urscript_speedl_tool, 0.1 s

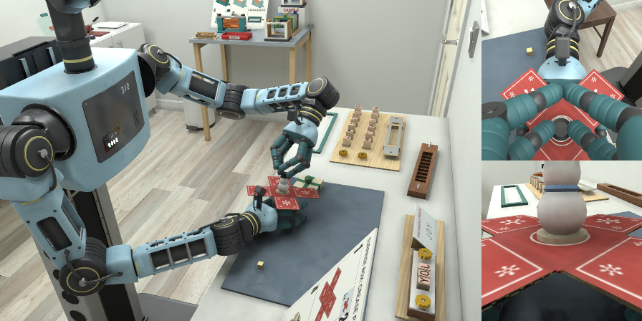R 74 652 856, 66 17 73, 74 0 -67, 93, tips 19 -55 131, 19 55 131, -19 55 131, -19 -55 131. L 69 540 850, -52 63 -58, -75 -1 66, 0, tips 19 8 129, 19 -7 129, -19 -13 131, -19 12 131. Base. Camera 1489, -3 51 86, 100 6 0

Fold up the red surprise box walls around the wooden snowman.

speedl(in_tool([0.000, 0.000, 0.000, 0.00, 0.00, 0.00]), a=5) # right
rq_move(42) # right
set_thumb([0.000, 0.000, 0.000]) # right
set_index([0.000, 0.000, 0.000]) # right
set_middle([0.000, 0.000, 0.000]) # right
set_ring([0.000, 0.000, 0.000]) # right
speedl(in_tool([-0.008, 0.001, 0.011, 0.00, 0.00, 0.00]), a=5) # left
rq_move(255) # left
set_thumb([0.000, 0.000, 0.000]) # left
set_index([0.000, 0.000, 0.000]) # left
set_middle([0.000, 0.000, 0.000]) # left
set_ring([0.000, 0.000, 0.000]) # left
set_base([0.000, 0.000, 0.00])
